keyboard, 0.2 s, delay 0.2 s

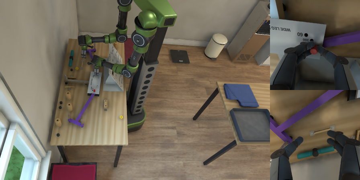R -267 1529 1463, -1 100 -6, -10 -6 -99, 62, tips 0 -40 146, 12 39 147, -12 39 147. L -134 1583 1294, 1 100 -8, 0 8 100, 7, tips 0 13 145, 12 -9 146, -12 -13 146. Base. Camera 2446, 12 81 58, 99 -15 0

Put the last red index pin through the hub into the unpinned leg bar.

R> a23 f16 s33 L> a1 r4 z6 thumb 0 3 0 index 0 -3 0 middle 0 -3 0
